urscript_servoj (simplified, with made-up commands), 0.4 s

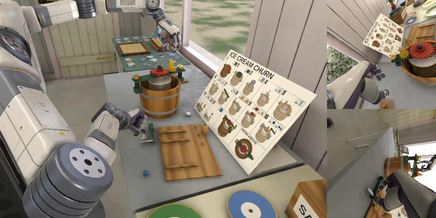R joints 36 71 -79 136 3 -38 7, 412 -188 822, 62 -16 -77, 26 97 0, 11, tips 15 28 125, 15 65 125, 6 44 75, -10 40 66, -22 39 60. L joints 95 28 -95 55 118 -61 -40, 711 143 1011, 0 0 -100, -49 87 0, 34, tips 15 -22 124, 24 -71 125, 6 -71 126, -10 -40 66, -22 -39 59. Torso joints 673. Base. Camera 168 -797 1341, 40 74 -53, 88 -48 0
right: servoj([0.6365, 1.2412, -1.3709, 2.3773, 0.0591, -0.6652, 0.1226])
right: rq_move(225)
right: set_thumb([0.015, 0.028, 0.125])
right: set_index([0.015, 0.065, 0.125])
right: set_middle([0.006, 0.044, 0.075])
right: set_ring([-0.010, 0.040, 0.066])
right: set_little([-0.022, 0.039, 0.060])
left: servoj([1.6625, 0.4903, -1.6548, 0.9574, 2.0611, -1.0589, -0.6960])
left: rq_move(165)
left: set_thumb([0.015, -0.022, 0.124])
left: set_index([0.024, -0.071, 0.125])
left: set_middle([0.006, -0.071, 0.126])
left: set_ring([-0.010, -0.040, 0.066])
left: set_little([-0.022, -0.039, 0.059])
set_torso([0.673])
set_base([0.000, 0.000, 0.0000])

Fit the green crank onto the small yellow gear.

right: servoj([0.5104, 1.2134, -1.3395, 2.3566, -0.2088, -0.6780, 0.2101])
right: set_index([0.015, 0.066, 0.126])
right: set_middle([0.006, 0.044, 0.074])
right: set_little([-0.021, 0.039, 0.060])
left: servoj([1.6625, 0.4903, -1.6553, 0.9582, 2.0604, -1.0584, -0.6951])
left: rq_move(164)
left: set_thumb([0.015, -0.022, 0.125])
left: set_little([-0.021, -0.039, 0.059])
set_base([0.000, 0.000, -0.0001])
